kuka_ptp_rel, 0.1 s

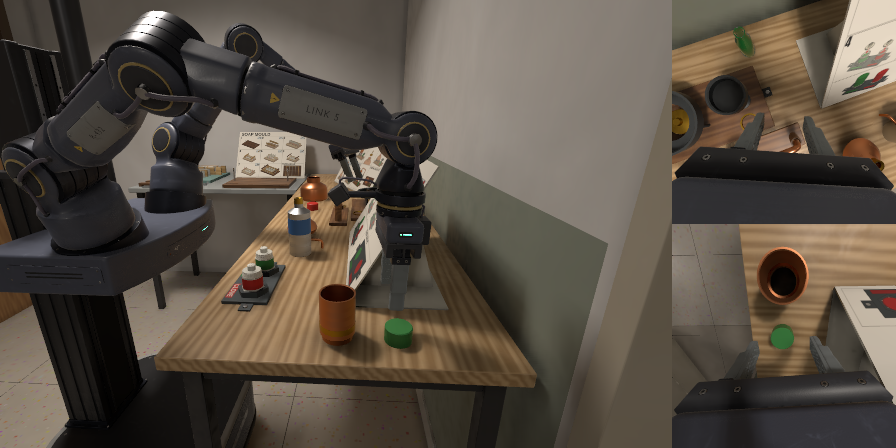R joints 14 60 19 49 -39 76 3, 638 -292 91, -3 -1 -100, -7 100 0, 70. L joints -20 42 -56 88 47 48 104, 575 322 159, 37 -17 -91, -42 -91 0, 53. Torso joints 456. Base. Camera 581 -746 337, -6 95 -30, 100 6 0

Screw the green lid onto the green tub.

R: PTP_REL {A1 0.14, A2 0.75, A3 -0.09, A4 -0.50, A5 -0.20, A6 -0.57, A7 -0.98}
